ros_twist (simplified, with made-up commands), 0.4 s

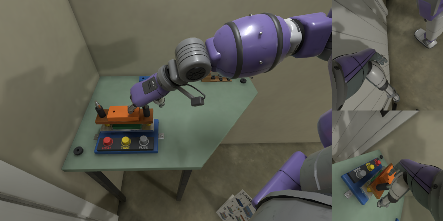R 442 -180 944, 36 -12 -93, 34 94 1, 57, tips 15 -2 124, 15 96 125, 6 42 70, -10 40 65. L -35 331 403, -62 17 -77, -78 -7 62, 96, tips 15 12 123, 21 -106 124, 4 -106 125, -13 -107 122. Base. Head -36 50. Camera 147 -45 1309, 52 -38 -77, -59 -81 0

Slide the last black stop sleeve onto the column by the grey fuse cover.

right_twist: {linear: {x: -0.001, y: -0.001, z: -0.001}, angular: {x: 0.00, y: 0.00, z: 0.00}}
right_gripper: {position: 0.062}
right_thumb: {thumb_x: 0.000, thumb_y: 0.000, thumb_z: 0.000}
right_index: {index_x: 0.000, index_y: 0.000, index_z: 0.000}
right_middle: {middle_x: 0.000, middle_y: 0.006, middle_z: 0.009}
right_ring: {ring_x: 0.000, ring_y: 0.000, ring_z: 0.000}
left_twist: {linear: {x: 0.000, y: 0.000, z: 0.000}, angular: {x: 0.00, y: 0.00, z: 0.00}}
left_gripper: {position: 0.096}
left_thumb: {thumb_x: 0.000, thumb_y: 0.000, thumb_z: 0.000}
left_index: {index_x: 0.000, index_y: 0.000, index_z: 0.000}
left_middle: {middle_x: 0.000, middle_y: 0.000, middle_z: 0.000}
left_ring: {ring_x: 0.000, ring_y: 0.000, ring_z: 0.000}
cmd_vel: {linear: {x: 0.000, y: 0.000}, angular: {z: 0.000}}
head: {pan: 0.00, tilt: 0.00}
